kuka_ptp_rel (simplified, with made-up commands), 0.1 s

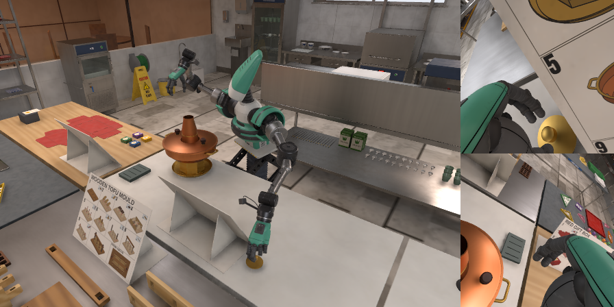R joints 127 56 -61 107 95 -107 43, 416 -203 445, 1 0 -100, 98 18 1, 73, tips 15 3 124, 24 91 126, 7 90 126, -10 40 66, -21 39 59. L joints 79 74 -70 42 83 -49 5, 513 745 61, -1 1 -100, -81 -59 0, 36, tips 15 -21 124, 23 -72 126, 6 -72 125, -10 -40 66, -22 -39 60. Torso joints 215. Base. Camera 1029 1435 981, -45 -75 -48, -86 51 0

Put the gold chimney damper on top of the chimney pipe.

R: GRIP(73.3)
L: PTP_REL {A1 -1.04, A2 -0.06, A3 0.21, A4 -0.17, A5 1.03, A6 0.95, A7 -0.52}
L: GRIP(36.2)
